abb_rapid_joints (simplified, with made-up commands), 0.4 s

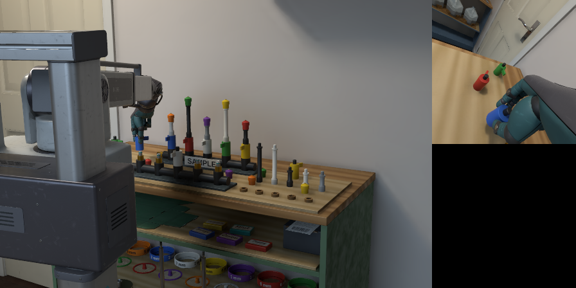R joints -9 83 178 25 -53 -43, 766 195 931, 0 1 -100, 74 68 1, 21, tips 15 27 122, 25 62 123, 6 64 122, -8 28 64, -17 31 57. Torso joints 711. Base. Camera -1056 -755 1384, 92 33 -23, 33 -94 -1
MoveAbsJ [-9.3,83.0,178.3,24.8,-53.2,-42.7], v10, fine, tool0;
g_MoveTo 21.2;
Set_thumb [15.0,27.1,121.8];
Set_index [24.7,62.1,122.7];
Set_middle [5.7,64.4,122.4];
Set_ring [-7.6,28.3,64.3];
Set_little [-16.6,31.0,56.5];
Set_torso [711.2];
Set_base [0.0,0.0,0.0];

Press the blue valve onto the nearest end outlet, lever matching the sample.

MoveAbsJ [-11.3,83.5,138.3,11.4,-47.5,-18.2], v400, fine, tool0;
g_MoveTo 6.6;
Set_thumb [19.1,56.2,109.7];
Set_index [21.6,47.0,118.3];
Set_middle [5.3,51.2,116.6];
Set_ring [-7.8,28.4,63.5];
Set_little [-16.0,31.0,57.8];
